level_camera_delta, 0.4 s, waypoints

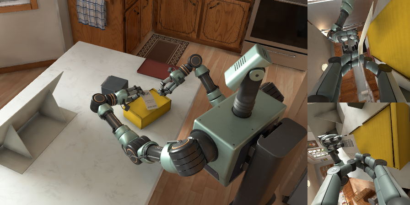R 81 1015 1195, -71 56 -42, 48 83 28, 0, tips 0 -2 143, 12 -1 145, -12 0 145. L -22 1009 1178, 83 15 54, -26 96 12, 0, tips 0 8 145, 12 -5 147, -12 -4 145. Base. Camera 2073, 3 67 74, 100 -4 0

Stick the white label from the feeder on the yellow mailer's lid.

R498486496t500511493i500492495m500492495 L502507500512497505500t500486493i500511495m500511495 B500500500
